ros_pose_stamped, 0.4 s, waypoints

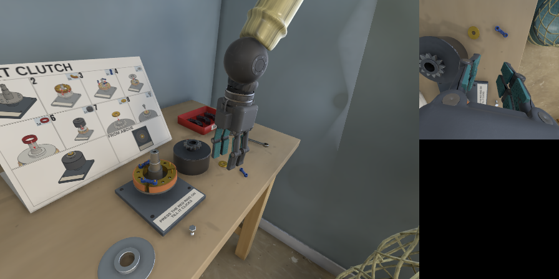R 654 -320 92, 1 -1 -100, -49 87 -1, 46. Camera 804 76 375, -20 -84 -50, -98 18 10
pose: {position: {x: 0.6544, y: -0.3202, z: 0.0916}, orientation: {x: -0.254, y: 0.967, z: -0.003, w: 0.002}}
gripper: {position: 0.0456}

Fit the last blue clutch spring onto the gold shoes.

pose: {position: {x: 0.5683, y: -0.3525, z: 0.0480}, orientation: {x: -0.100, y: 0.995, z: -0.002, w: 0.003}}
